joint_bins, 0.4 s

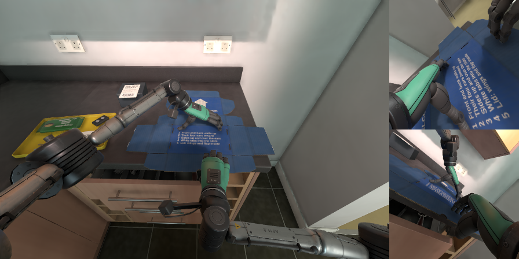R joints 35 33 -83 128 -36 -95 84, 391 -29 8, 55 -4 -83, 83 -8 56, 43, tips 15 17 125, 21 75 126, 4 76 125, -12 77 122, -28 78 109. L joints 66 14 -58 56 84 -70 -61, 579 -1 -3, 5 -1 -100, -4 100 -1, 96, tips 15 37 106, 22 -129 106, 4 -131 107, -13 -131 104, -31 -125 84. Torso joints 304. Base. Head 2 40. Camera 112 3 454, 72 3 -69, 4 -100 0

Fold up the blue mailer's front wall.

138 127 143 137 146 127 111 84 128 131 127 128 125 128 128 125 128 128 123 128 128 124 128 128 127 128 127 128 128 127 255 128 128 128 127 127 129 128 129 129 128 128 128 128 128 128 128 128 128 128 128 128
